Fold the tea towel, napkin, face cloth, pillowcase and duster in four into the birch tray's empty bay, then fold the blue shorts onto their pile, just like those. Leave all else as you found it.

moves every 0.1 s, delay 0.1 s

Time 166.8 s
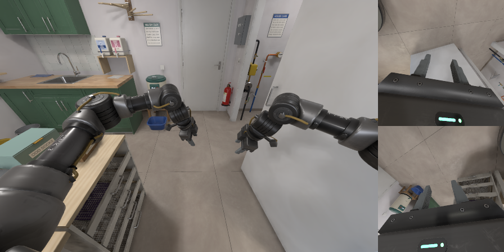C535 R562618362483591538476534409050e616554293 L509618376533591525523466591050e429554339

hold
B501500503
B500500508
B500500515
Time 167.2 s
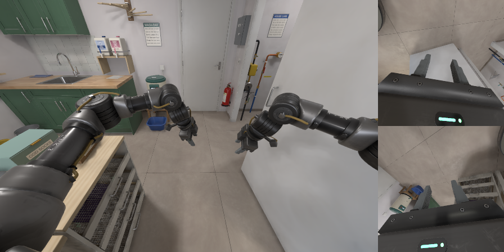C535 R562618362483591538476534409050e616554292 L509617376533591525524466591050e429554340

B500500522
R499500502500499500500 B500500529
R498500501 B500500535
L498500500 B500500541
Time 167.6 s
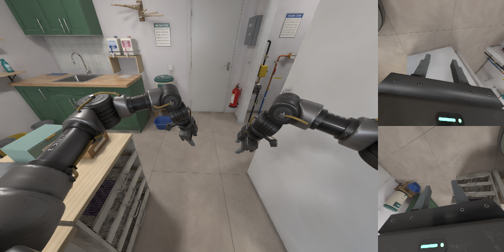C535 R562617362483591538477534409050e616554293 L509617376533591525523466591050e429554340

B500500547
B500500553
B500500557
B500500562
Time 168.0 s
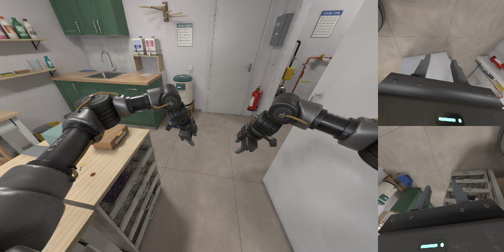C535 R562617362483591538477534409050e616554293 L508617376533591525523466591050e428554340

B500500567
R499499500 L499499499 B500500572
B500500576
B500500579
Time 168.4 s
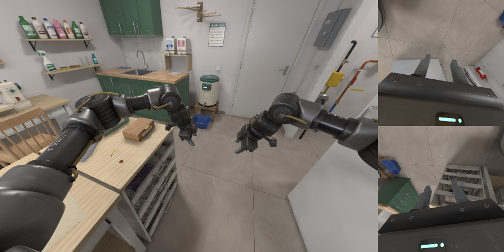C535 R561617362483591538477534409050e618554290 L508617376533591525523466591050e432554342

L499500500 B500500581
B500500584
B500500585
R499500499 B500500588
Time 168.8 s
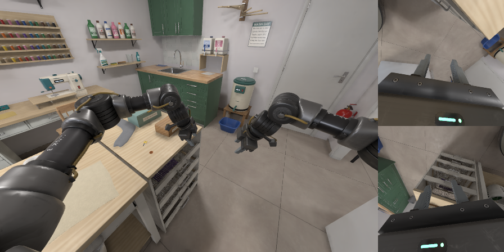C535 R561617362483591538477534409050e618554289 L508617376533591525523466591050e432554342

B500500589
B500500589
R500499500 B500500589
B500500588
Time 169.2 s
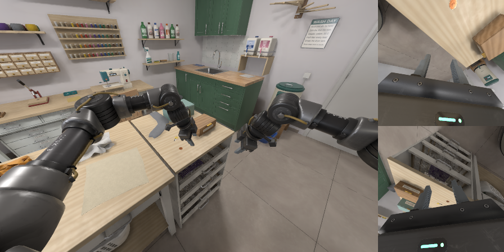C535 R561617362483591538477534409050e616554293 L508618376533591525523466591050e428554340

L500499499 B500500587
B500500584
B500500582
B500500579
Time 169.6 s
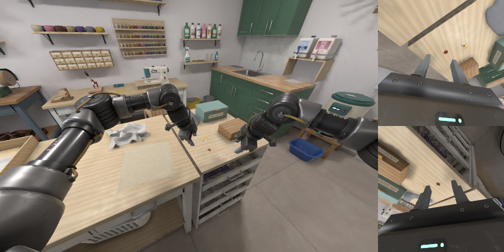C535 R561617362483591538477534409050e618554290 L508617376533591525523466591050e432554342

B500500576
B500500571
R501500499 B500500568
B500500563
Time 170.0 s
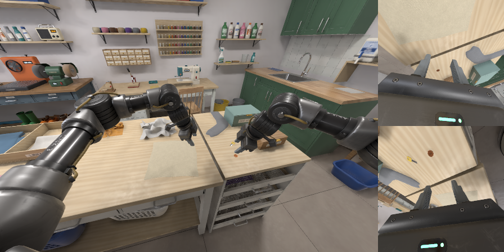C535 R561617362483591538477534409050e618554290 L508617376533591525523466591050e431554341

B500500559
L501500500 B500500553
B500500547
R501500499 L502500499 B500500541
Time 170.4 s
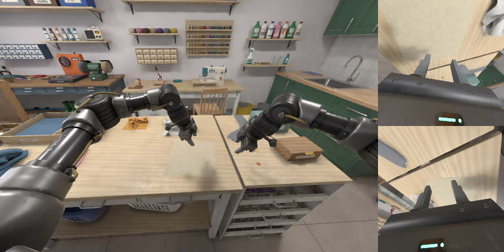C535 R562617362483591538477534409050e618554291 L508617376533591525523466591050e431554341

B500500534
B500500528
R502499499 B500500522
L501499500 B500500515
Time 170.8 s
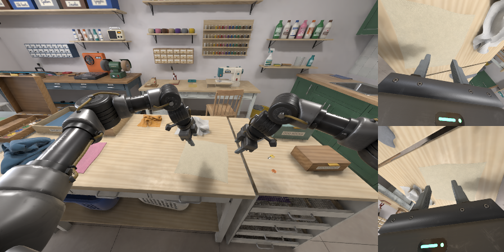C535 R562617362483591538477534409050e617554292 L509617376533591525523466591050e430554340

B500500509
hold
L501500500
hold
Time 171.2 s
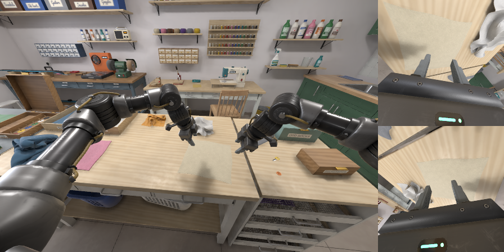C535 R562617362483591538477534409050e616554293 L509617376533591525523466591050e429554340

hold
R500500500
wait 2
R499501501500493497500 L499501501499499501500
R498502503500485495503 L497502503499499503503e506494500
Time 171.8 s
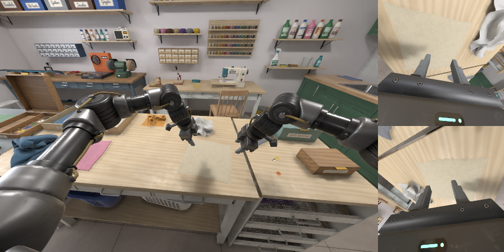C535 R562617362483591539477534409050e617554293 L509617376533591525523466591050e429554340

R497503504499481493500 L496503504498498504500e508493500
R497503504499481493505 L496503504498498504505e508494500
R497503504499480493500 L496503503498498503500e507494500
R498503504500480493500 L495503503498499503500e508493500
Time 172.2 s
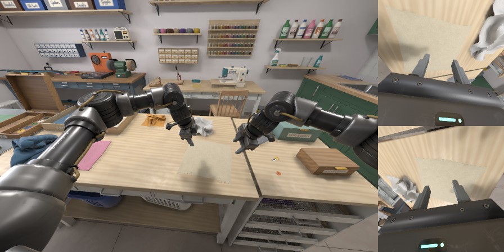C535 R561619364482593533504534406055e612552295 L507619377528593524523470593055e432551340

R498503504500481493500 L495503503498499504500e507490499
R498503504500481493503 L496503504499498504503e508491499
R498503504499481493500 L496503504499498504500e508492499
R498503504499481493500 L496503504498498504500e509493499
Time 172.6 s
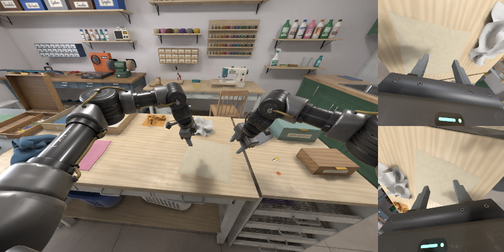C535 R560620365483594528529532410058e608550297 L506620379523595522522472593058e434549340

R497502504500481493500 L496503503498498504500e510492499
R497502504500481493504 L496502504498498503504e509492499
R498503503500481493500 L496503503498499503500e509493499
R498503504499481492500 L496503504498499504500e510493498
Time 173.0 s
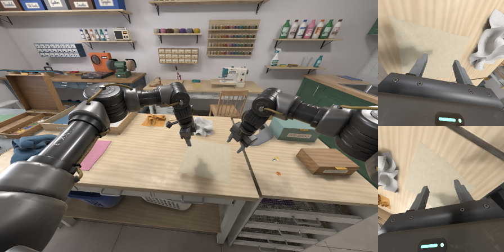C535 R559621367485596523555527421062e602548300 L504621380518596521521476595062e438546339

R498503504499481493500 L496503504499498504500e512495499
R498503504499481493503 L496502504499498504503e511493498
R498503504500481493500 L495503503498498503500
R498503504500481493500 L496503503498498503500
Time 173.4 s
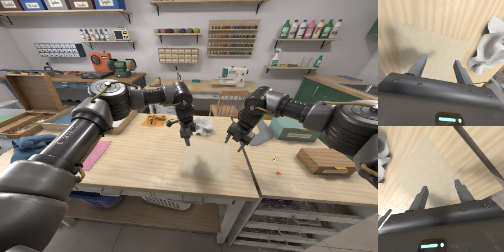C535 R559622369490598518578519441065e593545303 L502622382512598519520479596065e443543338

R498503504500481493500 L496503504498498504500
R498503504500481493503 L496503504498499504503
R498503504499481493500 L496503504498498504500
R498503504499481493500 L496503503499498503500e512497499
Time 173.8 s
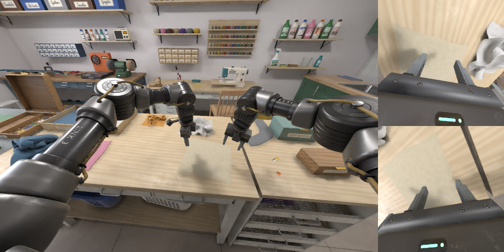C535 R558623370494599516591512461068e587544304 L501623384507598516519483597068e447543338

R497503503499481493500 L495503503499498504500e512496498
R498503503500481493503 L496503503498499503503e512497498
R499505502500480495500 L498504502498500502500
R500506500499480497500 L500506501498500501500
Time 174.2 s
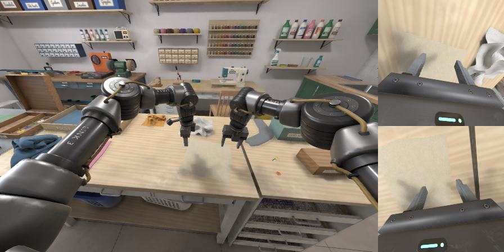C535 R557625372500599514599502486071e580543306 L499625385502599514517486597071e452542338

R501507499498480498500 L501508499498501501500
R501507499498480499503 L501508499498501501503
R500507499498479499500 L500507499498501500500
R500507498498479499500 L501507499498501500500
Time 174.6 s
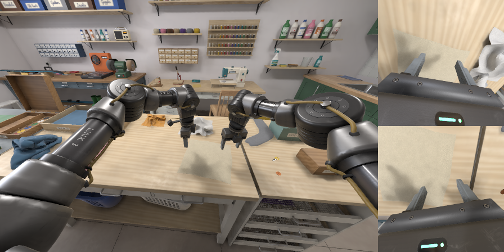C535 R557628372500599512599499514074e577544306 L499628385501599511519489598074e454544337

R500507498499480499500 L501507499
R501508498499480499503 L501507499498501500503
R501508498498480499500 L501507499498501500500
R501507498498479499500 L501508499498501500500
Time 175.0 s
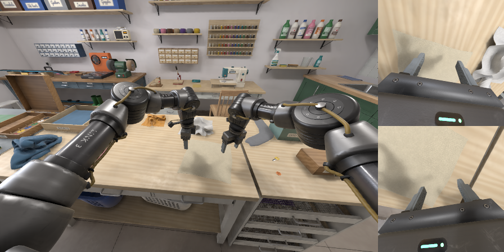C535 R557631371498600509589498545077e576544307 L500631385501600508520492598077e456547338

R500507499498480499500 L501508499498501501500
R501507499499480498503e495508502 L500507499498501501503
R501507498499479498500e495509502 L501507499498501500500
R501507498498479499500e496510502 L501507499498501500500
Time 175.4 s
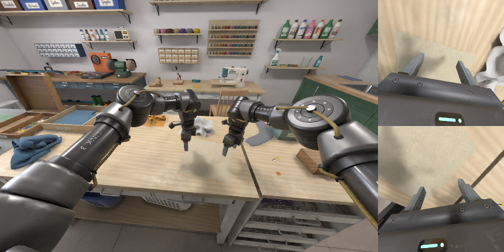C535 R557634370498600506573497568080e574547307 L500634384500600505521495598080e459549337

R500507498498480499500e494509502 L502507499498501500500
R500507499498480499503e493509502 L501507499498501500503
R501507499498480499500e492509502 L500508499498501500500
R501508498498479499500e493510502 L501507499498501500500
